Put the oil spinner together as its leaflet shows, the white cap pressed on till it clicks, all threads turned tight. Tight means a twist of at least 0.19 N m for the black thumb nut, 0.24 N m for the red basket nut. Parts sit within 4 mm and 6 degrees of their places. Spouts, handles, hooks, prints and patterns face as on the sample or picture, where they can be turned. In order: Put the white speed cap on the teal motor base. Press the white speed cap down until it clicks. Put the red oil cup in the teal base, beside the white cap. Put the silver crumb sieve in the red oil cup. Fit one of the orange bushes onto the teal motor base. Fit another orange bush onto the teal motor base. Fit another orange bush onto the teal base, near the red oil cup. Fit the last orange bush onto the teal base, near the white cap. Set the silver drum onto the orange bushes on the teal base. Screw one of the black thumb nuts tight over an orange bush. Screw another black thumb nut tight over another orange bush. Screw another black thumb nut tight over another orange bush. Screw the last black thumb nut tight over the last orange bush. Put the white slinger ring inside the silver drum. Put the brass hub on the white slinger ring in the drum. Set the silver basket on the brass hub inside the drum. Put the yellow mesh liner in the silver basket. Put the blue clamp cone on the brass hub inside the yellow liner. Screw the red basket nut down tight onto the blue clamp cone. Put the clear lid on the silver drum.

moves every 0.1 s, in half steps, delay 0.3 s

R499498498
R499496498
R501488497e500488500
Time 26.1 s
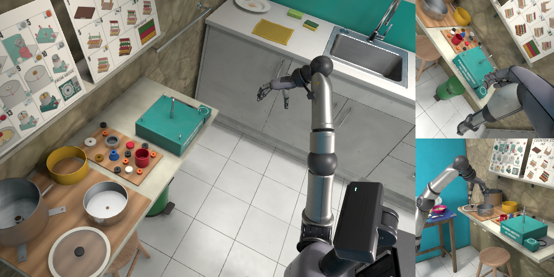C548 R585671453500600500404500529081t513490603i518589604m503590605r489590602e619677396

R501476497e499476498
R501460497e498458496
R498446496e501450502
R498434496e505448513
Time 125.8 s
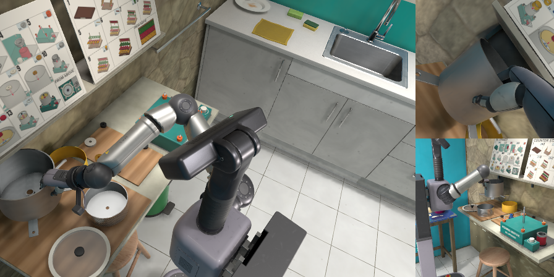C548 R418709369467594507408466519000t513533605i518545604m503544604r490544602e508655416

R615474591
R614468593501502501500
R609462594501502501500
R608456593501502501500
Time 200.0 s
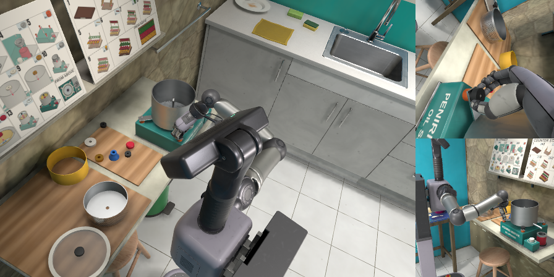C548 R509727456485596525422505437018t513525604i520557604m505555605r492534552e592703425

R496496499501546501500t507524491i499492498m500488496r500501498
R496496499500530500500t508527488i498491497m500487494
Rt509528487m499486494r500501499
Ri498491497r500501499
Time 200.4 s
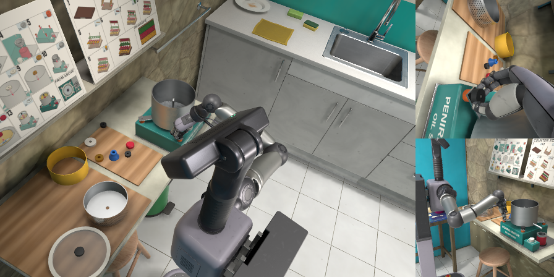C548 R509727456492596528409504460018t509525604i520555604m505555605r492534549e594706422

hold
Rt510528488i498490497
R497498497500504500500
R497498497500516500500
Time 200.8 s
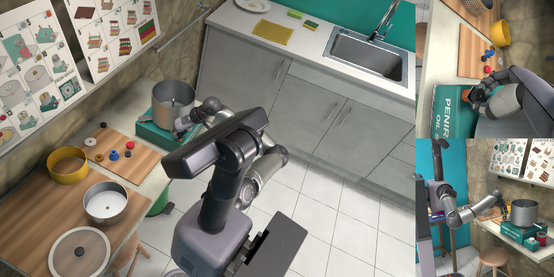C548 R509727456496596528404504472017t509525604i520555604m505554605r492535548e595707422

R497498497500532500500
R494496497501544499500
R494496497500550500500e499506499
R494496497501552501500t511528487m500487494r500501499
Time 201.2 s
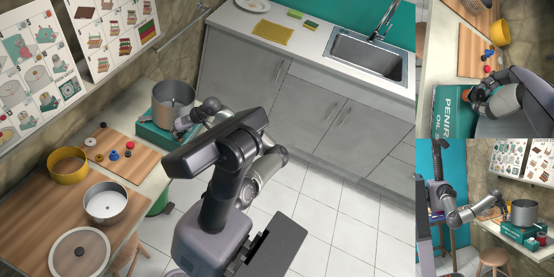C548 R509727456496596528404504474017t510525604i520555604m504554605r492536547e595707421

R496498499501552501500
R494498500501552501500
R494498500500552500500
R494496500500552500500
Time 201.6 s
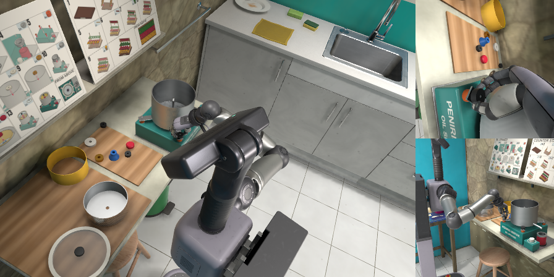C548 R509727456503596528400504497017t510525604i520555604m504554605r492536547e595707421

R494496500500550500500
R494496500501538499500t513529487
hold
R496496496t514529487i497489497m500491496
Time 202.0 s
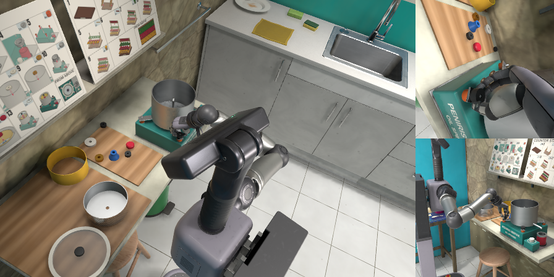C548 R509727456511596526403504525017t509525604i520555604m505554605r492537547e595706422

hold
R494498492500502500500t513529486i497487496m500494498
hold
hold
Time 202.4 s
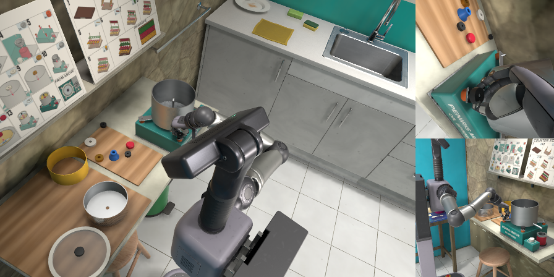C548 R509727456515596525408504539015t509525604i521556604m504551604r492537547e594704423

R496498496t507515495i500493498m500497499
R497498497t500499500i501500500m500500499
Rt500498500i500502500m500501500
R499500499t500498500i500503500m500503500
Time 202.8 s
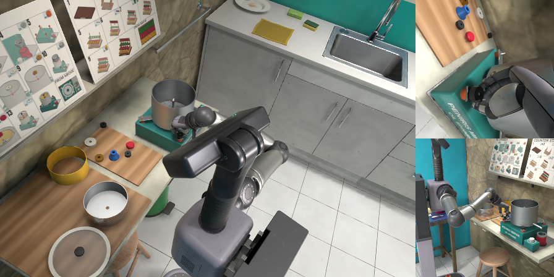C548 R509727457515596525409503541014t511527604i518556605m504550604r492537547e594704423

Rt501498500i500504500m500504500
Rt502493500i500506501m500508501r500499502
Rt503492500i500504500m501508501r500499504
Rt503494500i501500500m501507501r500499504
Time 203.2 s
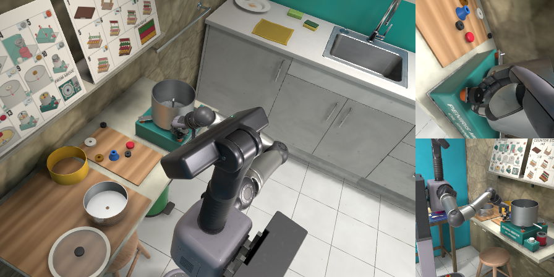C548 R509727457515596525409504540020t509523604i519559605m504552604r492537547e594704423

Rt501498500i501499500r500499505
Rt500501500r500499504
Rr500499504
hold
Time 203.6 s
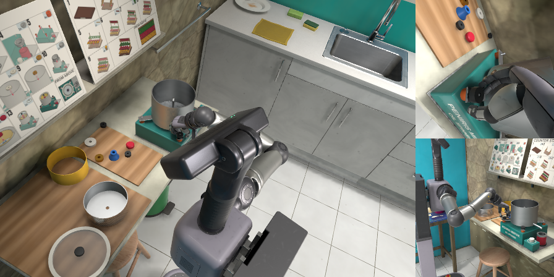C548 R509727457515596525409504540033t512516604i519563605m505560604r492535550e594704423

hold
R499496499t500496500i500504500m500504500
hold
R499494499i500503500
R497494497
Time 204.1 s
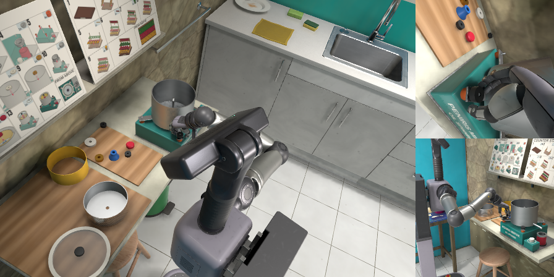C548 R509727457515596525409504540033t512517604i520562605m505561605r492534555e594704423

R491482489
R481472479500502500500
R465466464500504500500
R447474452500506500500
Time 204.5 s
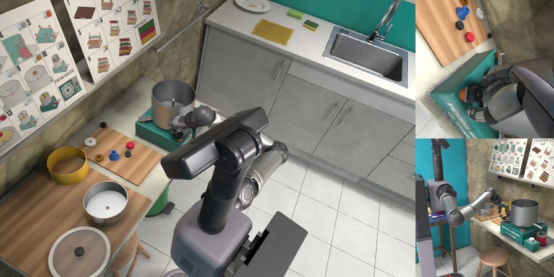C548 R509726457515596525409504540040t512513604i520565605m505565605r492534555e594704423

R424496441501508501500
R404520435501510501500
R389544440503512503500
R379560450503512503500
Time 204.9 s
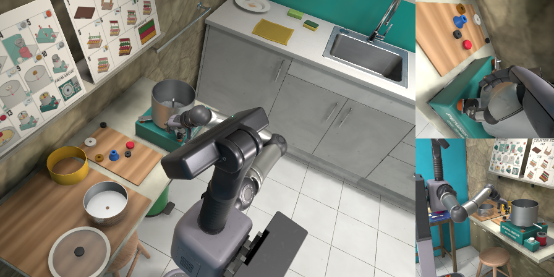C548 R504722451515596524410504542040t512513604i520565605m505565605r492534555e591698427

R372570466501512504500
R369576480501512504500
R370578497501512504500
R374576509501510504500
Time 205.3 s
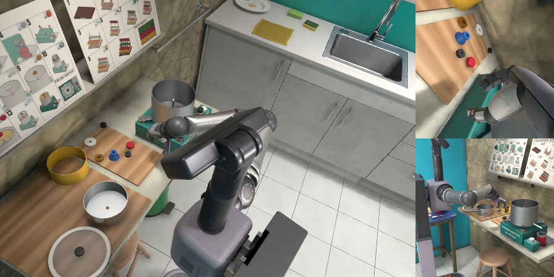C548 R487728443517595525413502548040t512513604i520565605m505565605r492534555e577679435

R393564516501508504500
R417550517
R449530512500504503500e448518500
hold
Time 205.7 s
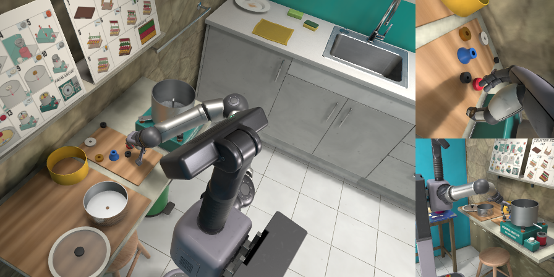C548 R467741442517595525416501554040t512513604i520565605m505565605r492534555e550668438

hold
hold
hold
R501508499t500504500i500496500m500497500
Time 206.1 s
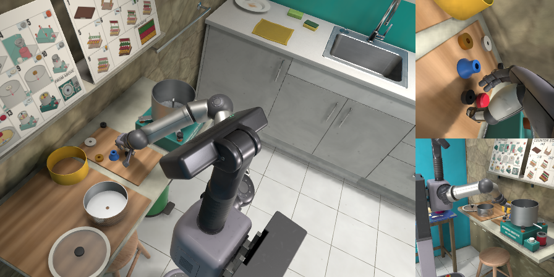C548 R459746445517596524417500556040t512513604i520565605m505565605r492534555e537670437

R501520499t500505500i500495500m500496500
R501530499i500495500
R501532499t500504500i500495500m500496500
R501524499t500503500i500495500m500496500
Rt500503500i500495500
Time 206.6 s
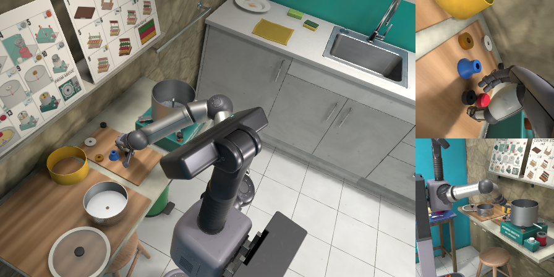C548 R459746445516596524417500556037t512514604i520564605m505564605r492534555e537671437

Rt500504500i500495500m500496500
Ri500495500m500496500
Rt500504501i500494500m500496501
Rt500499500i500499499m500496500
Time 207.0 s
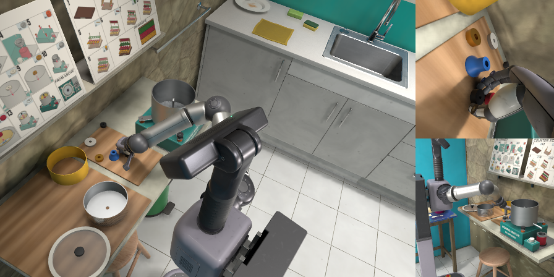C548 R459751445516596524417500556026t512519604i520557605m505559605r492534555e536672438

Rm500496500
Rt501503499i499497499m500499500
Rt501509499i499495500m500499500
Rt501511498i499494499m500499499r500500497
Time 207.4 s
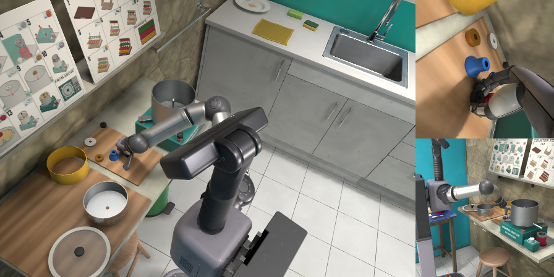C548 R459751445516596525417500556022t512520605i520554606m505554605r492534555e536672438

R501492501m500497499
R503480511500502500500
R508458524500506500500r500500498
R511432538500510500500r500500498
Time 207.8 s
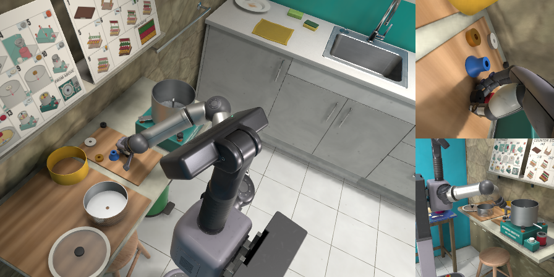C548 R459751445516596524417500556021t512521605i520554606m505554606r492534554e536672438

R515414551501514499500
R520402560501516499500m500497498r500500498e542474496
R523400572501518499500
R526402577500520500500
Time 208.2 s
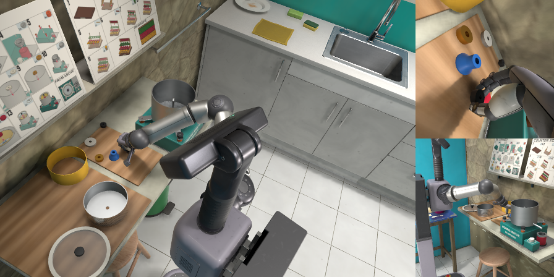C548 R460747448517596524418500558020t512521605i520554606m505554605r492534551e538670438

R527410584500520500500r500501499
R527422587500522500500
R526440583500520500500
R523458572500518500500
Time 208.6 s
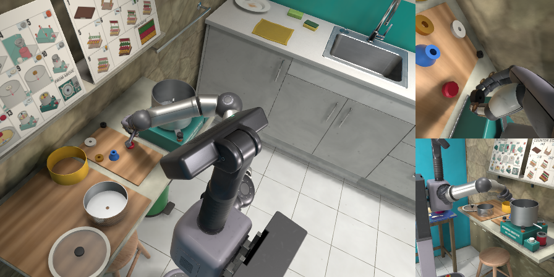C548 R463733457519595523423500564020t512521605i520554606m505554605r492534549e545666437

R516474549500512500500
R509486528
R503492511503504500500
hold
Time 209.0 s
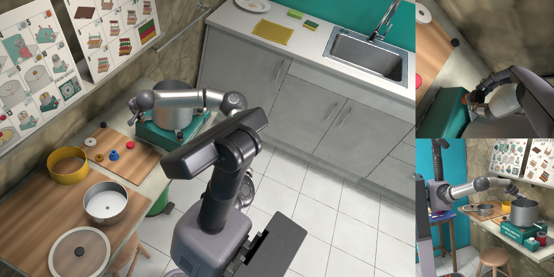C548 R467721472522596520432500573020t512521604i520554606m505554605r492535549e548664436

hold
R500498497
R500500497500500500500
R500504497497500503500
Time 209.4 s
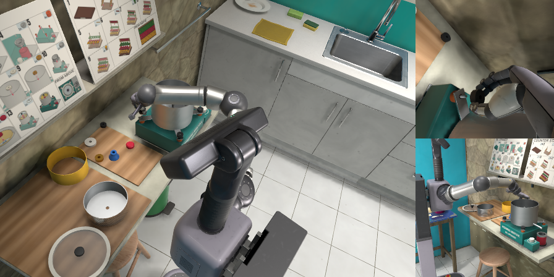C548 R468719476522596519434500575020t512521605i520554606m505554605r492535549e548664436

R500508500493500507500
R500520500
R500528500
R499534499e499518507
R499532496
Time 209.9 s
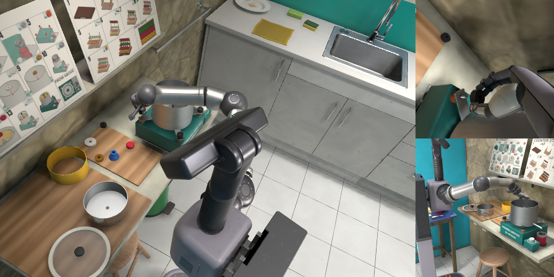C548 R468720476521596519434500576020t512521605i520554606m505554605r492535549e548664436

R499522496
hold
hold
hold
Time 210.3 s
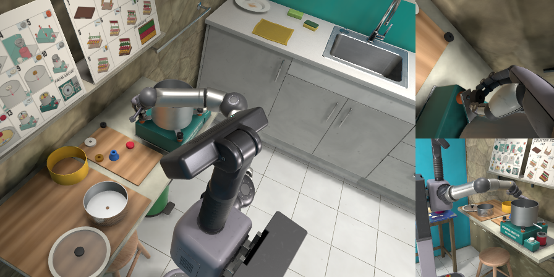C548 R468724476519597517434500576020t512521605i520554606m505554605r492535549e548667437

hold
Rt501507499i500496499m500498500
Rt500502500i500499500m500499500
Rt500499500i500501500m500501500
Rt500498500i500502500m500502500
Rt500497500i500503500m500503500
hold
Rt501500500i500503500r500500501
Rm500501500r500499504
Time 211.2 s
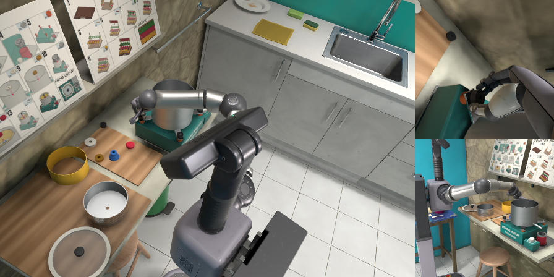C548 R468726476519597517434500576022t511520605i520555606m505555605r492535549e548667437

R499498496m500501500r500499505
R492496476t501501500m500501500
R491496461i499500500r500500503
R517496483
R544498520
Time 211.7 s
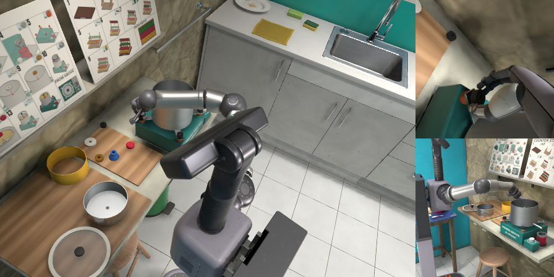C548 R468727476519597517434500576027t512519605i521559606m505558605r492534552e548667437

R538498550
R510500554m499494499
R465500516i499495499m500498500
R433498469i500498500e438492496
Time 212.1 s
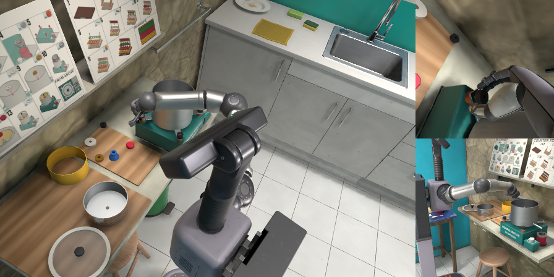C548 R468726473519597517434500575029t513519605i520559606m506563606r492534555e550667437

R449498440
R489496439
R538498481t504507500
R568498527t501503500
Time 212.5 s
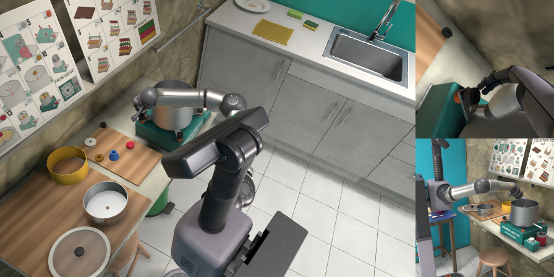C548 R468727478520597517435500576029t509517605i520558605m505558605r492534555e547667437

R549498556t500501500r500500501
R512500556
R463500515i499496499m499498499e458502501
R433498469i500499499
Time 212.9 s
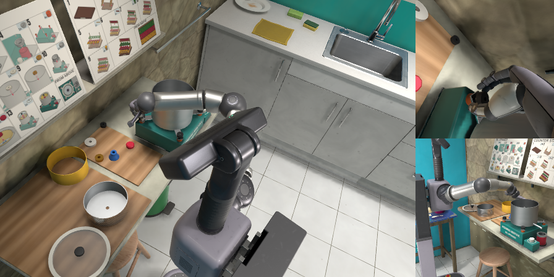C548 R467726472519597517434500575027t513520605i520558606m506561606r492534555e549667437

R449500440
R489498439m500501500
R536498479t506507499
R568498527t502503499
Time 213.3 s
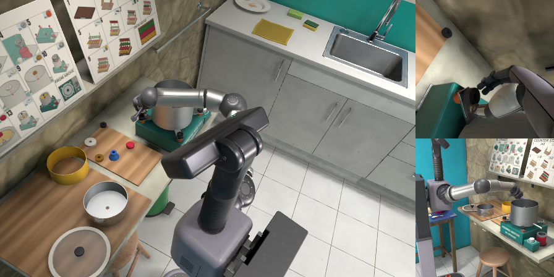C548 R468726478520597517435500576029t508517605i520558605m505558605r492534556e547667437

R551498554t500501499
R511500555t499499500m499495499
R463498515e456500499
R430498469m500499500e438494496
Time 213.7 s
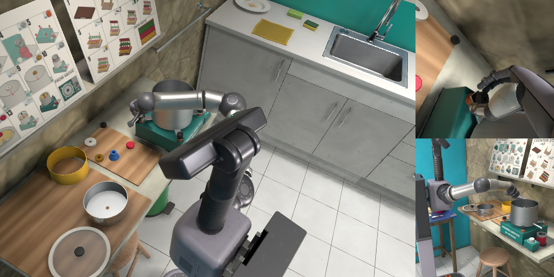C548 R468726473519597517434500575028t513521604i520559605m506563606r492534556e549666437

R451500442
R489498439t505503500
R538498481t506507500
R567498526t502503500
